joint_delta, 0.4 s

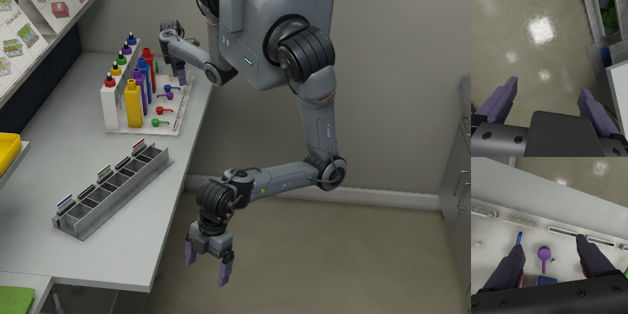R joints -12 10 73 89 43 -104 -111, 11 -668 109, -10 5 -99, 9 100 4, 77. L joints -18 3 9 124 20 -98 -2, 343 352 165, 16 7 -99, 42 -91 0, 94. Torso joints 580. Base. Camera 693 1194 1183, -36 -72 -60, -90 44 1

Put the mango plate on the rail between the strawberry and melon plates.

R517586533342554543640500 L500501500500500500500500 B500500500
